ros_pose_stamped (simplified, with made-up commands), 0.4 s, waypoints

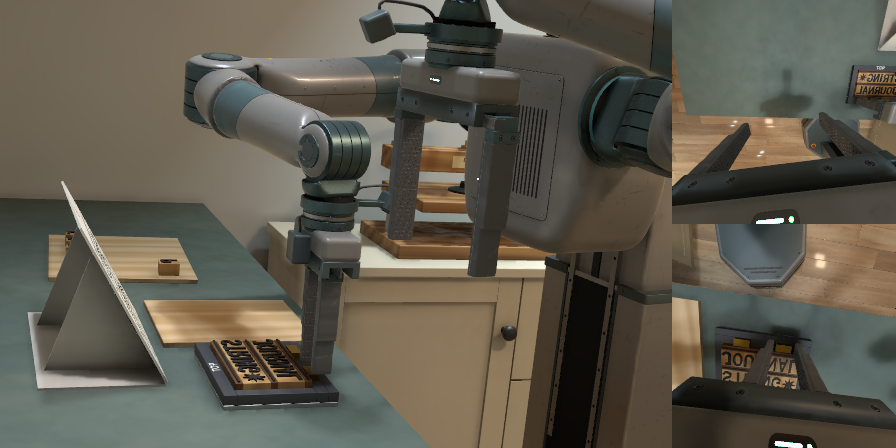R 488 126 44, 0 0 -100, 17 98 0, 38. L 528 423 261, 0 0 -100, 0 -100 0, 128. Base. Camera 1073 1214 467, -47 -86 -20, -88 46 9
right_pose: {position: {x: 0.4880, y: 0.1260, z: 0.0439}, orientation: {x: -0.087, y: -0.996, z: 0.001, w: 0.000}}
right_gripper: {position: 0.0380}
left_pose: {position: {x: 0.5280, y: 0.4232, z: 0.2608}, orientation: {x: 1.000, y: 0.000, z: 0.000, w: 0.002}}
left_gripper: {position: 0.1280}
base: {forward: 0.0000, left: 0.0000, turn_left: 0.000}

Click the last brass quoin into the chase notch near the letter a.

right_pose: {position: {x: 0.5356, y: 0.0946, z: 0.1164}, orientation: {x: -0.087, y: -0.996, z: 0.001, w: 0.000}}
right_gripper: {position: 0.0603}
base: {forward: 0.0000, left: -0.0001, turn_left: -0.001}
